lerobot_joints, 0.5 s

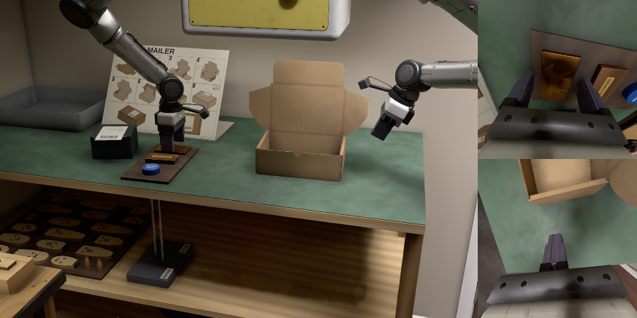R joints 17 55 -56 114 63 -60 -47, 334 -222 972, -2 42 -91, 100 3 0, 0. L joints 53 59 -110 95 57 -44 -33, 350 379 876, 0 0 -100, -100 -3 0, 76. Torso joints 741. Base. Camera -1067 -268 1468, 88 27 -39, 29 -96 -1
{"right_j1.pos": 17.3, "right_j2.pos": 55.2, "right_j3.pos": -55.8, "right_j4.pos": 114.4, "right_j5.pos": 63.1, "right_j6.pos": -59.5, "right_j7.pos": -46.8, "right_grip.pos": 0, "left_j1.pos": 52.8, "left_j2.pos": 58.7, "left_j3.pos": -109.9, "left_j4.pos": 95.3, "left_j5.pos": 56.7, "left_j6.pos": -43.6, "left_j7.pos": -33.3, "left_grip.pos": 81, "t1.pos": 740.8, "forward.pos": 0.0, "left.pos": 0.0, "turn_left.pos": 0.0}

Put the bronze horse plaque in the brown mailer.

{"right_j1.pos": 17.3, "right_j2.pos": 55.2, "right_j3.pos": -55.8, "right_j4.pos": 114.3, "right_j5.pos": 63.1, "right_j6.pos": -59.5, "right_j7.pos": -46.9, "right_grip.pos": 0, "left_j1.pos": 51.4, "left_j2.pos": 57.2, "left_j3.pos": -109.8, "left_j4.pos": 92.7, "left_j5.pos": 56.5, "left_j6.pos": -42.2, "left_j7.pos": -33.4, "left_grip.pos": 51, "t1.pos": 740.9, "forward.pos": 0.0, "left.pos": 0.0, "turn_left.pos": 0.0}
